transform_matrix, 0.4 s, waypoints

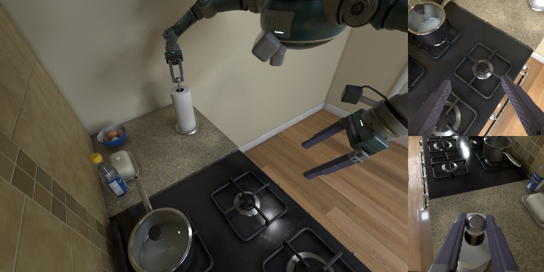R 387 -315 295, 30 73 -62, 93 -38 0, 30. L 352 350 326, 37 -46 -81, -75 -66 3, 80. Camera 681 495 685, -32 -67 -67, -85 51 -10
right matrix: 0.234 0.926 0.295 0.387 0.575 -0.377 0.726 -0.315 0.784 0.000 -0.621 0.295; gripper: 0.030
left matrix: 0.551 -0.747 0.372 0.352 -0.593 -0.664 -0.457 0.350 0.588 0.031 -0.808 0.326; gripper: 0.080

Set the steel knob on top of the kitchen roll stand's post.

right matrix: 0.228 0.926 0.301 0.389 0.570 -0.378 0.730 -0.316 0.789 0.005 -0.614 0.293; gripper: 0.000
left matrix: 0.551 -0.747 0.372 0.352 -0.593 -0.664 -0.456 0.350 0.588 0.031 -0.808 0.326
